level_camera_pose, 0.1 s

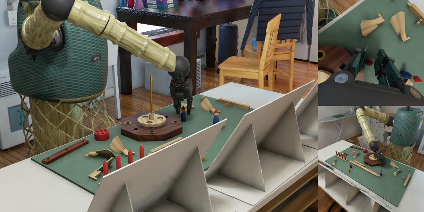R 90 635 1740, 12 87 49, 97 1 -24, 30. Base. Camera 702, -1 34 94, 100 2 0
R523659685512587549597501476030 B500500500

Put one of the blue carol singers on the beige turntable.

R523662685512587549597500476030
